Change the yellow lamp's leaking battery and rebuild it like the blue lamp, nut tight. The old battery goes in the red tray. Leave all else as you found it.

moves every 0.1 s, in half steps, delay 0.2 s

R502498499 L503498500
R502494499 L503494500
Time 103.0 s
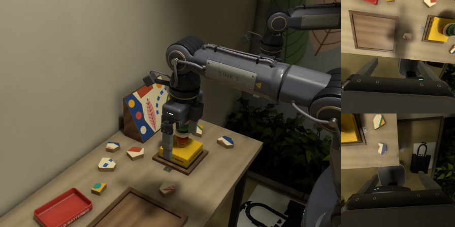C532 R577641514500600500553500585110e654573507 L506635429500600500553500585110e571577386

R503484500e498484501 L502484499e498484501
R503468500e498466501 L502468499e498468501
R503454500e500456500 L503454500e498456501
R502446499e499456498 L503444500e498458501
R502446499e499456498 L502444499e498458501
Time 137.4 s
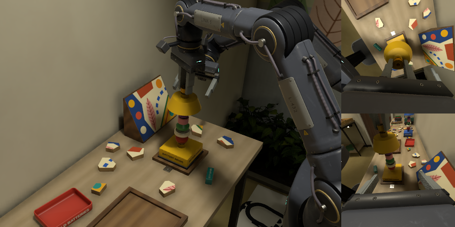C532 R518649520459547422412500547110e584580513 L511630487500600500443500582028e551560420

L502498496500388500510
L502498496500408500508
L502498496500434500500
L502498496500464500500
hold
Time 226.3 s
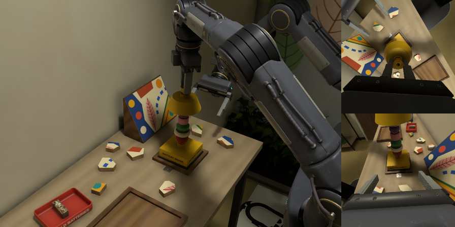C532 R530666517456556430416501554110e585577511 L511630487500600500510500401026e534568412

L499500496501566502500
L502500499500536500500
hold
hold
L503498497
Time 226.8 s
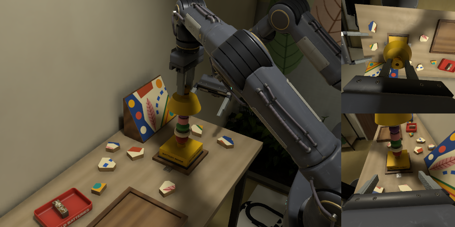C532 R529666516456556430416501554110e585577511 L511630487500600500442500418036e531570411

hold
hold
hold
L502500499500478500500
L502500499500450500500e501502502
L502498499501420502500
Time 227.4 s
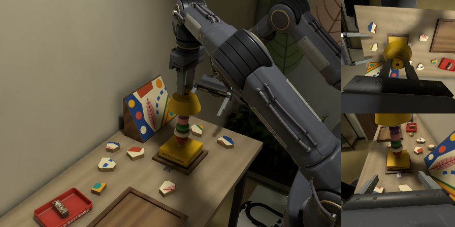C532 R529666516456556430416501554110e585577511 L511630487500600499443499418036e531570411

L502498496501400502500
L503498497501388502500
L502498499502386499500
L502498499502384499500
L500498497500386500500
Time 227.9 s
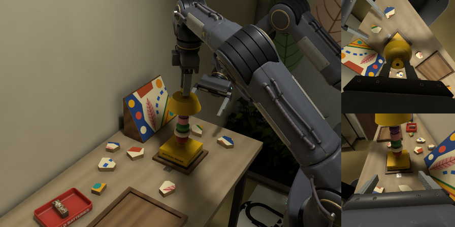C532 R530666516456556430416501554110e585577511 L511630487499600500521500402036e534568412

L502498499500388500500
L502498499500386500500
L502500496500386500500
L502500496500386500500
L502498499501386502500
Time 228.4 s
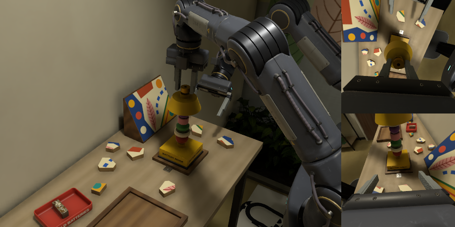C532 R529666516456556430416501554110e585577511 L511630487500600500597500478036e540564414

L502498499501384502500
L500498497500386500500
L500498497500386500500
L502498499500384500500
L503500497500386500500
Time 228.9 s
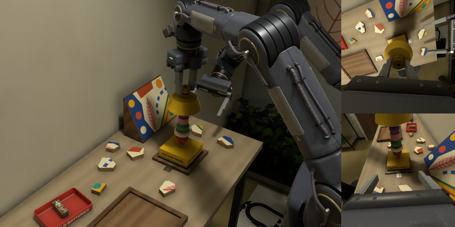C532 R529666516456556430416501554110e585577511 L511630487500600500569501573036e545562417

L500498497501388502500
L500498497501386502500e512498508
L502498496500384500500
L503500497502386499500
L502500499501388502500
